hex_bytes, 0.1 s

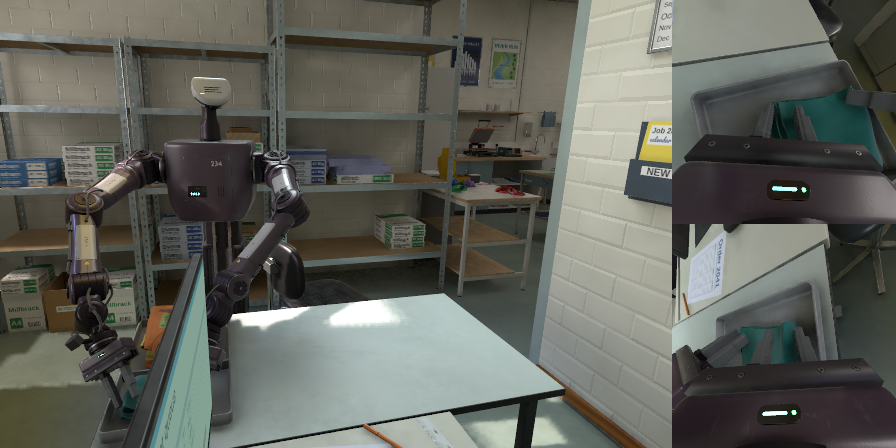R -459 611 827, 55 70 -46, -84 50 -22, 30. L -339 622 845, -21 70 -68, -98 -14 17, 28. Base. Camera 662, 0 24 97, 100 -2 0

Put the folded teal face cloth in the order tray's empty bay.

800800800800800800B9E7FC7E6809800800800BE0800800800
